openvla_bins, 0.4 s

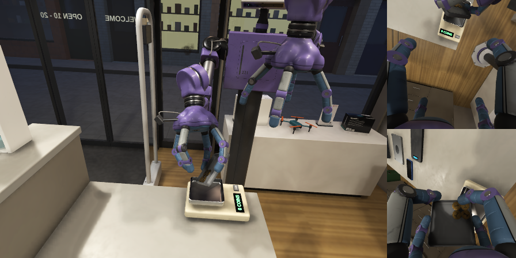R 14 112 619, 6 99 -15, 50 10 86, 93, tips 0 -44 174, 32 0 171, 18 69 178, -69 -18 178. L 246 -61 588, -5 89 45, -87 -26 42, 195, tips 0 110 179, 110 0 179, 0 -110 179, -110 0 179. Camera 544, 4 -89 -45

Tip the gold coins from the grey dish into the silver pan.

158 133 134 117 145 76 102 128 128 128 128 128 128 128 128 128 128 128 128 128 128 128 128 128 128 255 128 128 128 128 128 128 128 128 128 128 128 128
